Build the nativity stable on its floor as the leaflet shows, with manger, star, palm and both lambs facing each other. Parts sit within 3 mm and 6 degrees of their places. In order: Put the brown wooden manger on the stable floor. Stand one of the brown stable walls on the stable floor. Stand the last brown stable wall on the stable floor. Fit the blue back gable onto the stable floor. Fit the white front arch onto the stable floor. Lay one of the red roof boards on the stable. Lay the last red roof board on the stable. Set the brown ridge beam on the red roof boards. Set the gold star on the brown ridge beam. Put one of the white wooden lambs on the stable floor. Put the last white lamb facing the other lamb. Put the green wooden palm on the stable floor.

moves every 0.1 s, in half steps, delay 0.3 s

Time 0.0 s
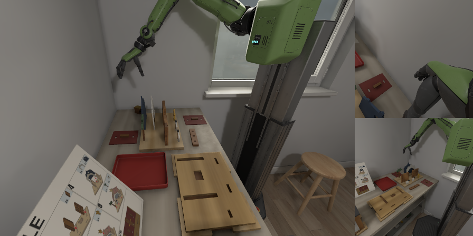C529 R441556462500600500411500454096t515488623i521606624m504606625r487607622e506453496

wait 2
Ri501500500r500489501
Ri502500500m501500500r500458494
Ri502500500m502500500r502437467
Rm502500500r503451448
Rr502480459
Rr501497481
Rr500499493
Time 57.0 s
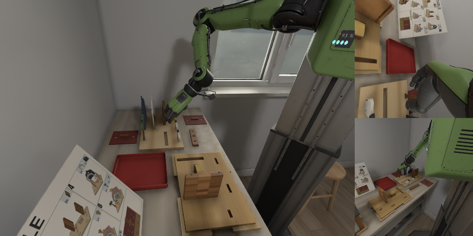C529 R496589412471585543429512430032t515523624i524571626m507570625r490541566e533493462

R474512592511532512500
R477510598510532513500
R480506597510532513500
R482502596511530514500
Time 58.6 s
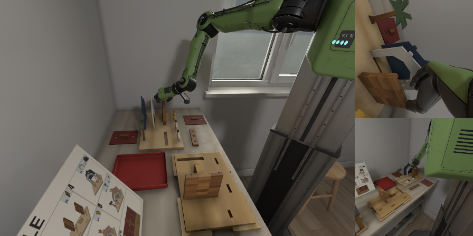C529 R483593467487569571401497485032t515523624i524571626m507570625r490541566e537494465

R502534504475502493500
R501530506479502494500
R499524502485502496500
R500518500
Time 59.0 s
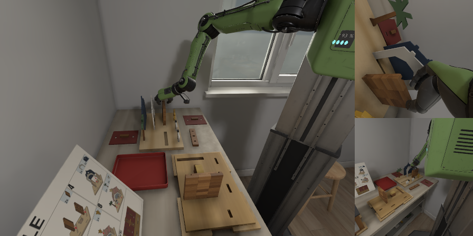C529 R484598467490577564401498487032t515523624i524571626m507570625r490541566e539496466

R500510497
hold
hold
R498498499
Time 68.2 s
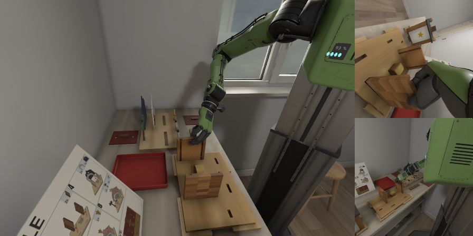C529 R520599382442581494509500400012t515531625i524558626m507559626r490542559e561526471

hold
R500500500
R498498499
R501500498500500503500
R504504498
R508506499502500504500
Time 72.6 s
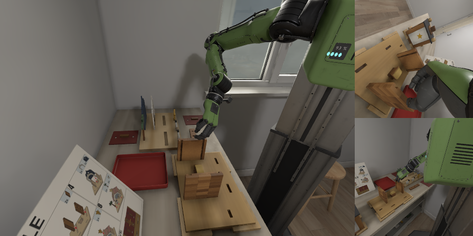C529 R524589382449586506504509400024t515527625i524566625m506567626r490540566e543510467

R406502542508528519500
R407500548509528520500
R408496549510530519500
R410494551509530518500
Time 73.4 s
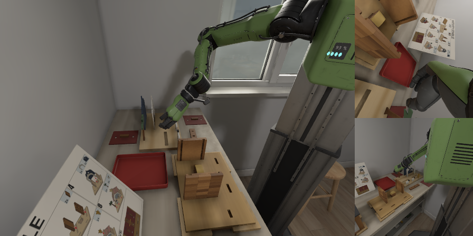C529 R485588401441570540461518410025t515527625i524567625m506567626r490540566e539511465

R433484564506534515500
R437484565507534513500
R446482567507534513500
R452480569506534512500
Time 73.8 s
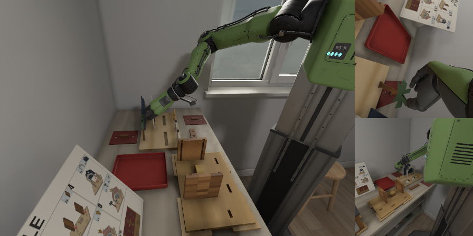C529 R469585416446561557439517423025t515527625i524567625m506567626r490540566e540514464

R458482571506534512500
R462482572505534509500
R469484570505534509500
R476484571504536508500
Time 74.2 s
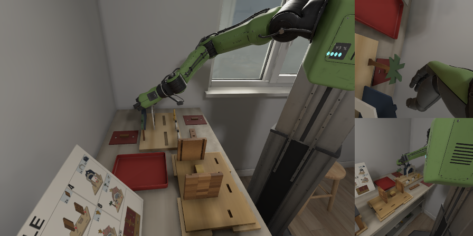C529 R459582431457554572420514442025t515527625i524567625m506567626r490540566e540519462

R483488569504536508500
R490490566503534505500
R496492559503530505500
R501494547502526504500
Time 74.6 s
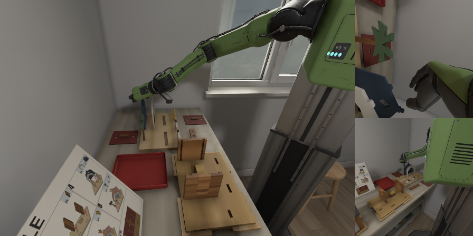C529 R453579447475550583406510466025t515527625i524567625m506567626r490540566e540524459

R501496527
R501496508502504501500
hold
hold
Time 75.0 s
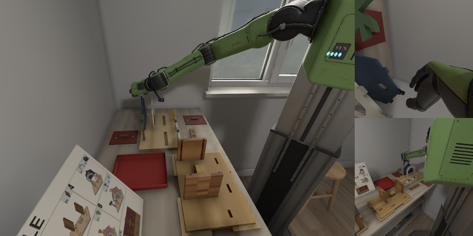C529 R452578459492549587401507487025t515527625i524567625m506567626r490540566e539526457

R501526498493500499500
R503550500487500497500
R503550500488502498500
R502536501490500500500
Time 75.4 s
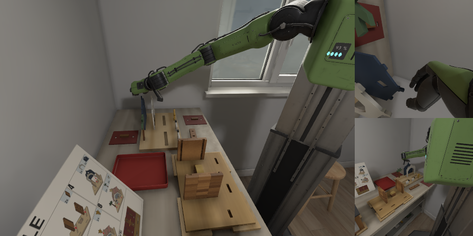C529 R452578459492549587401507487025t515527625i524567625m506567626r490540566e539526457

R500526500493500499500
R500518500496500499500
R501510498
hold
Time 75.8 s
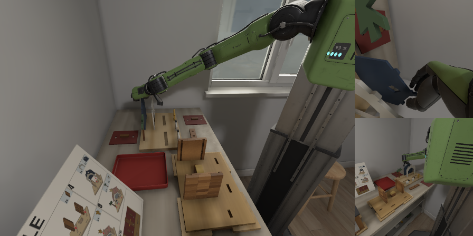C529 R453588459493556582401507487025t515527625i524567625m506567626r490540566e541531455

hold
hold
Rt500506500i500496500m500494500
hold
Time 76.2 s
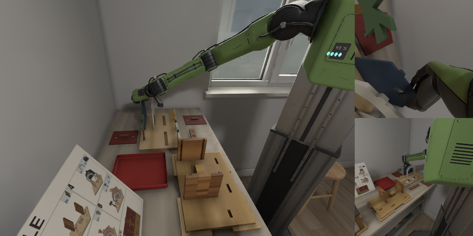C529 R453590459493557582401507487025t515527625i524567625m506567626r490540566e541532455

Rt500506500i500496500m500494500
Rt500505500i500495500m500494500
Rt500505500m500494500
Rt500505499i500495500m500494499
Rt500505499i500495500m500494499
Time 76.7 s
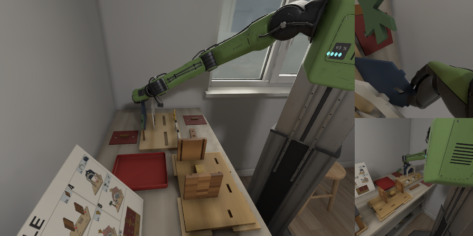C529 R453590459493557582401507487011t515534625i524562625m506559626r490540566e541532455

Rt500501500i500495500m500499500
Ri500495500
R500500500i500495500m500500499
Rt500506498i500499499m500496498
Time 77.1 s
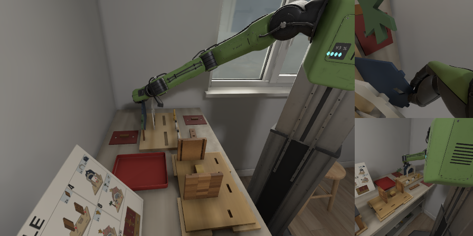C529 R453590459493557582401507487004t515537625i524556626m506555626r490540566e541532455

Rt500509497i499498498m500495498r500500497
hold
Ri499497499r500500497
Rr500500497
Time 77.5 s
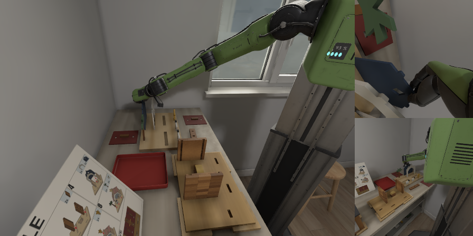C529 R453590459493557582401507487002t515537625i524555625m506554625r490540565e541532455

hold
Rr500501497
R500494500
R500482500e500482500
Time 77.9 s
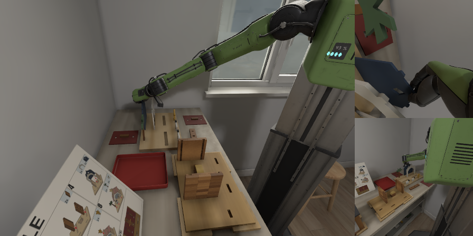C529 R453590459493557582401507487002t515537624i524555625m507554626r490540561e541532455

R500464500e500466500
R501452498e500456500
R501454498e500456500
R501464498e500464500
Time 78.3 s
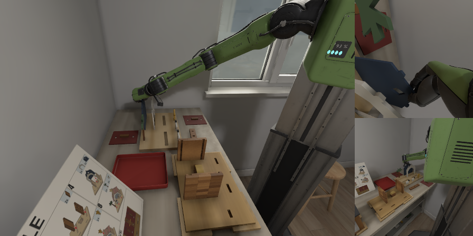C529 R453587459493557582401507487002t515537624i524555625m507554626r490541559e541528455

R500480500e500478500
R500494500
hold
hold
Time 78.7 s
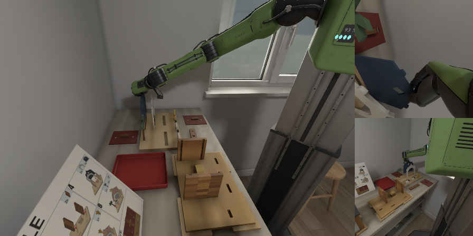C529 R453579459493557582401507487002t515537624i524555626m507554626r490541559e541521455

R501498498
R501496498
R510472490507500501500
R520438478516500503500
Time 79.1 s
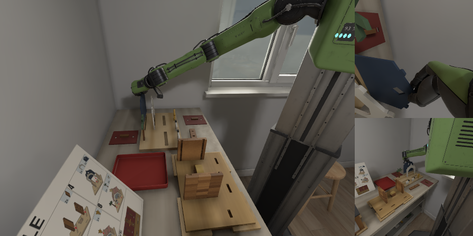C529 R453579459493557582401507487002t515537624i524555626m507554626r490541559e541521455

R534418468523498503500
R547416464526494503500
R531430458522484502500
R497452456513474500500
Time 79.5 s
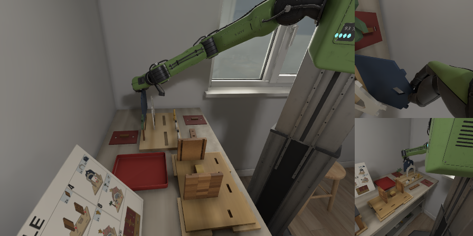C529 R457568455492549587401507486002t515537624i524555626m507554626r490541559e540514458

R471472456505468497500
R458484456501464496500
R458490456501462496500
R461488456501462496500
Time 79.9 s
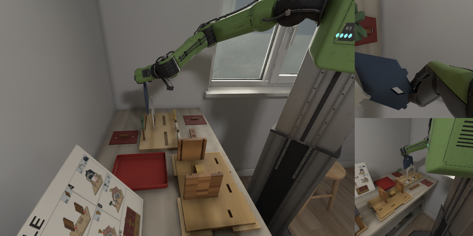C529 R457556446476540589405508470002t515537624i524555626m507554626r490541559e537503461

R465488451501464496500
R469490449499464494500
R473490447499462494500t501507499m499495498
R476490447501462496500
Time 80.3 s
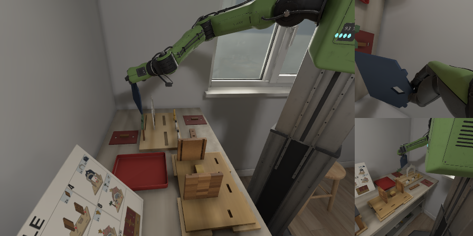C529 R448554436454540579417512445002t515537624i524555626m507554626r490541559e534497461

R481490444501464496500
R484490443501464496500
R489490444502462494500
R491492444502462494500
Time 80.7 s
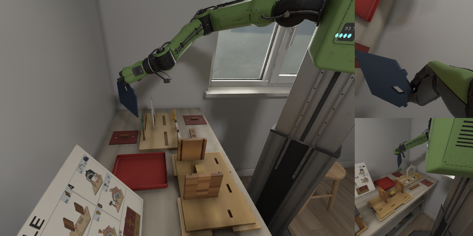C529 R442552424435541564436515425002t516537625i524555626m506553626r490541559e531491460

R495492442501462496500
R500492443503464497500
R506490445504464495500
R509492445502462494500t499508497
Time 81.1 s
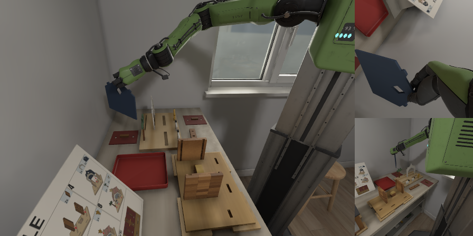C529 R440551411422543544459518410002t516537625i524555626m506553626r490541559e529486458

R513494446502462494500
R516494449502464494500
R519492448502464494500
R523492449502464494500
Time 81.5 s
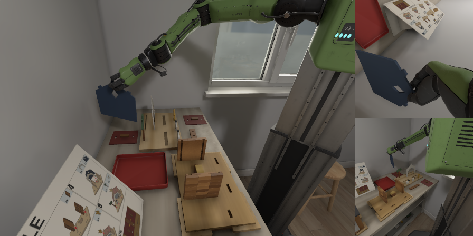C529 R441549398414545522486522403002t516537625i524555626m506553626r490541559e527482456

R526494452502464494500
R529494454502464494500
R532494457502462494500
R537494458503462493500
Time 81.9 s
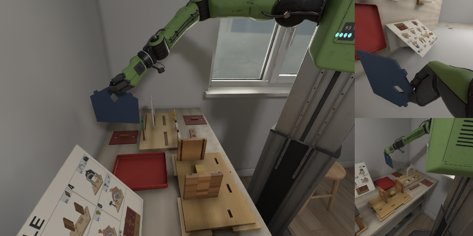C529 R446548387413549500513524404002t516537625i524555626m506553626r490541559e525477454

R537492461503464493500
R540492463501464493500
R543492466501464493500
R545492470502464491500
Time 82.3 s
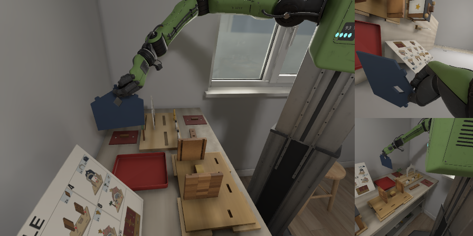C529 R454547377418553478540524412002t516537625i524555626m506553626r490541559e523472451

R547492474502464491500
R549490475502464491500
R550488476500464490500t498507498
R552488480500464490500
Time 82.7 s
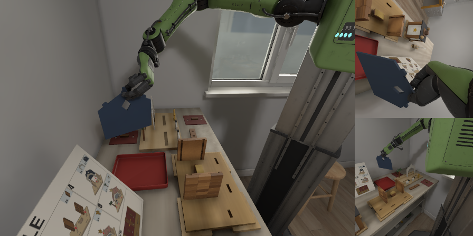C529 R464545369431558457564522426002t516537625i524555626m506553626r490541559e522467448

R554488484500464490500
R554486487502464488500
R554484490502464488500
R555484493500466487500
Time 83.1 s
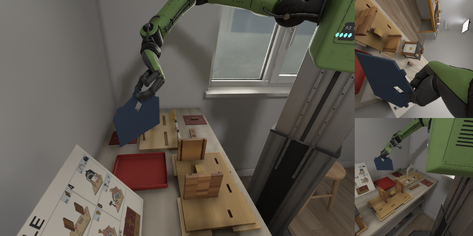C529 R476543364449563441583517446002t515537625i524555626m506553626r490541559e520463444

R554482497500466487500
R556480501500464487500
R553480504499464486500
R553478507499466486500
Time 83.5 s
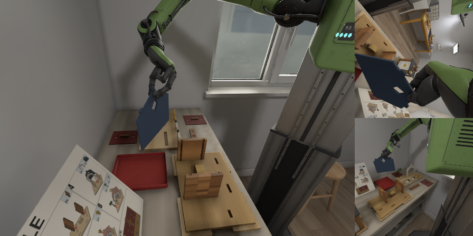C529 R488540362471567431595510470002t515537625i524555626m506553626r490541559e518459440

R543486517493470487500
R531500528488474490500
R515516533484486497500
R499530530485498503500
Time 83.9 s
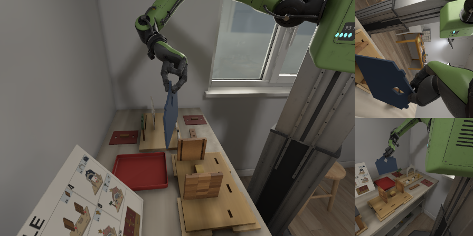C529 R500536364496566425600500494002t515537625i524555626m506553626r490541559e517457436

R496526520489502504500
R497510507
hold
hold
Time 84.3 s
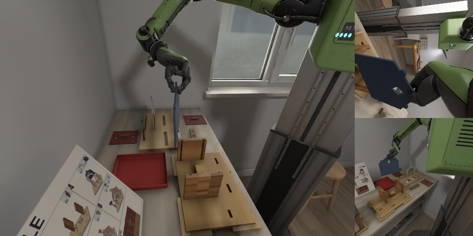C529 R501541370500558419600500500002t515537625i524555625m506553626r490541559e518463440

hold
hold
hold
R500500500
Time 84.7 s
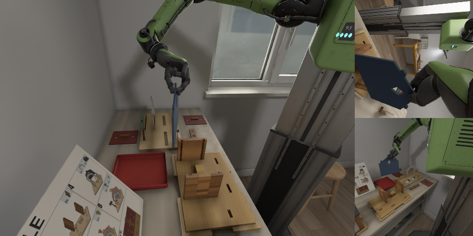C529 R501541370500558419600500500002t515537625i524555625m506553626r490541559e518463440

hold
hold
B499500502
B492500514
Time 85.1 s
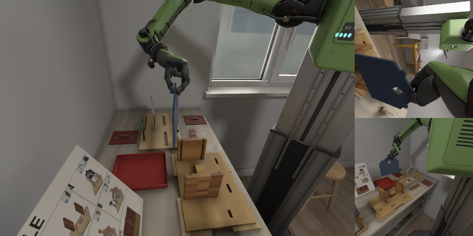C529 R501541370500558419600500500002t515537625i524555625m506553626r490541559e518463440

B482500531
B475499544
B475499545
R506498499 B481499533
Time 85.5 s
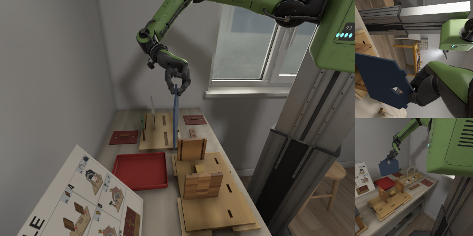C529 R503541367503558419600500504002t515537625i524555625m506553626r490541559e518463438

hold
R491504498
hold
hold
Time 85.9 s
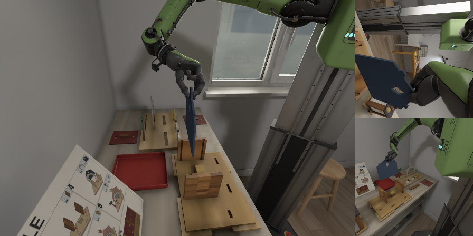C529 R513540360511558419599500514002t515537625i524555625m506553626r490541559e518463432

hold
hold
R503504500
R498520499e500520500
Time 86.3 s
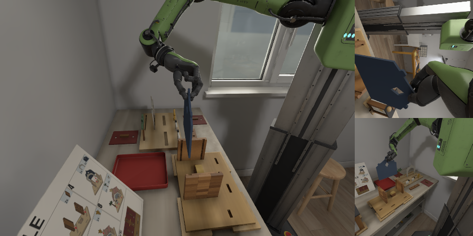C529 R511541361511558419599500513002t515537625i524555625m506553626r490541559e518463432

R496536499e500534500
R498546499e500542500
R501550498e500546500
R503546500e500544500
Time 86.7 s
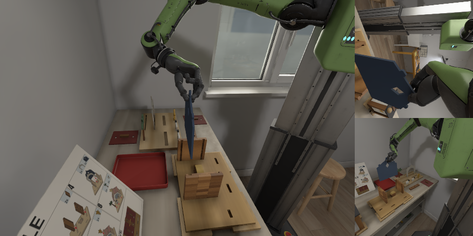C529 R511545361511558419599500513002t515537625i524555625m506553626r490541559e518467432

R501536498e500540500
R498520499e500524500
hold
hold
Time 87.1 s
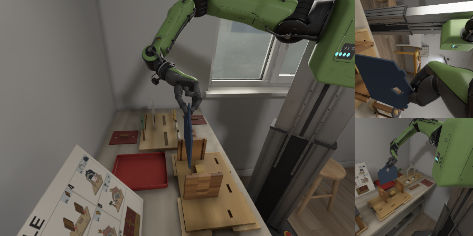C529 R511555361511558419599500513002t515537625i524555625m506553626r490541559e518477432

hold
hold
hold
R501502496499496504500
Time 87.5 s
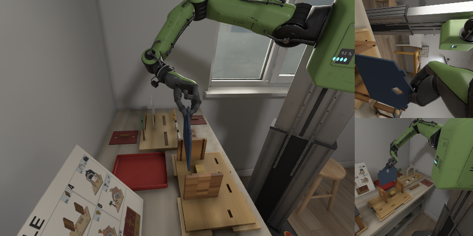C529 R511556361511558419599500513002t515537625i524555625m506553626r490541559e518478432

R503504493499494507500
R505502491501492508500t500508498m500496498
R505502491501492508500
R502502494
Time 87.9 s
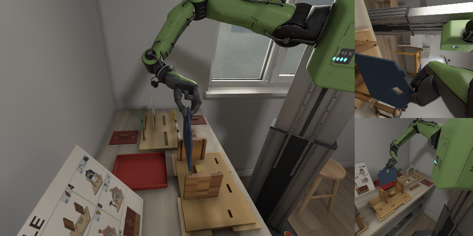C529 R511556360511558419599503515002t515537625i524555625m506553626r490541559e518477431

hold
R499500502499500502500
hold
hold
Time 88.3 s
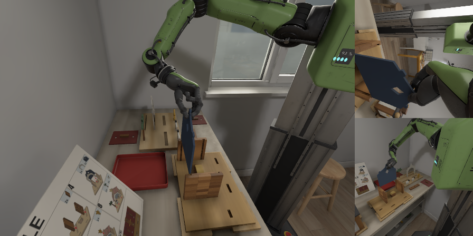C529 R512557359512559420598506519002t515537625i524555625m506553626r490541559e518475428

hold
hold
R501498498
hold
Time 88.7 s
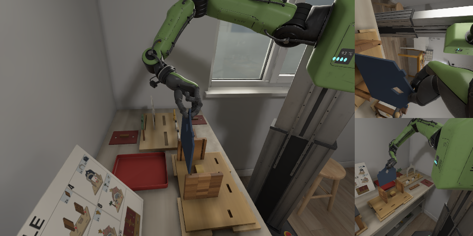C529 R512557359512558420598507519002t515537625i524555625m506553626r490541559e518475429

hold
R503500500
hold
hold
